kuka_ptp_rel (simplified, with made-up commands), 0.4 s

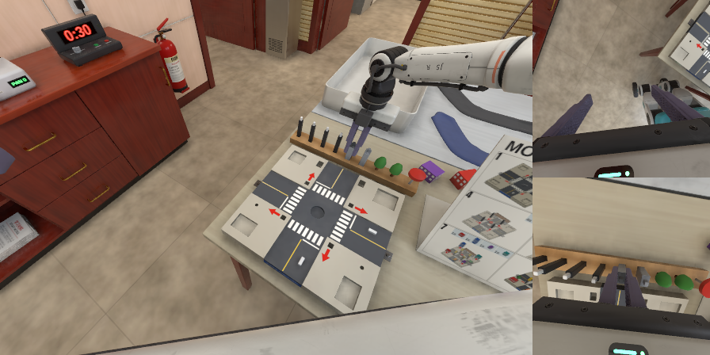R joints 97 35 -126 61 -68 66 -119, 583 -330 856, 1 0 -100, -66 -75 0, 15. L joints -8 123 32 112 129 -95 36, 340 334 1163, 0 0 -100, 0 -100 0, 128. Torso joints 383. Base. Camera 143 -9 1343, 60 -8 -80, -13 -99 0

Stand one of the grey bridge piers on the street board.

R: PTP_REL {A1 4.79, A2 0.99, A3 1.20, A4 1.57, A5 0.44, A6 5.42, A7 0.35}
R: GRIP(0.0)
L: PTP_REL {A1 0.07, A2 -0.07, A3 -0.02, A4 0.06, A5 -0.02, A6 -0.03, A7 0.02}
